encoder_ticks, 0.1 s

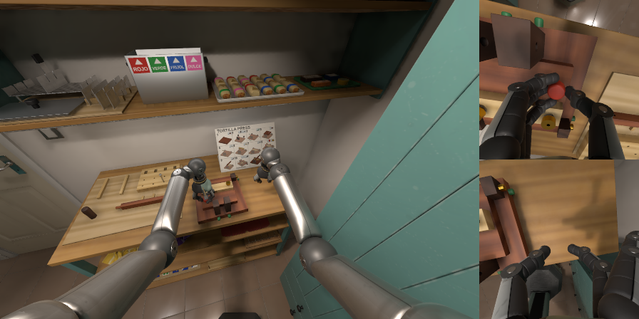R joints 34 -2 -13 75 -9 -91 103, 700 -133 173, 30 -4 -95, 14 -99 8, 27, tips 0 -23 145, 23 101 130, 0 22 147, -23 101 131. L joints 37 -2 7 59 -54 -97 -20, 640 183 98, 0 0 -100, -35 94 -1, 23, tips 0 17 144, 23 -9 145, 0 -24 148, -23 -10 145. Torso joints 936. Base. Head 0 41. Camera 141 0 811, 75 0 -66, 0 -100 0
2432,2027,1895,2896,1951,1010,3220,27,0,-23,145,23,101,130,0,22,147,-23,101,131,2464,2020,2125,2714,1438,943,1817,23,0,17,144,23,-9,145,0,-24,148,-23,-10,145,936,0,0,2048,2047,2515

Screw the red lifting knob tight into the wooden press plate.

2432,2027,1894,2896,1951,1010,3220,27,0,-24,145,23,103,129,0,22,147,-23,103,128,2465,2020,2124,2710,1440,943,1817,8,0,14,143,23,-10,145,0,-14,146,-23,-11,145,936,0,0,2048,2047,2515
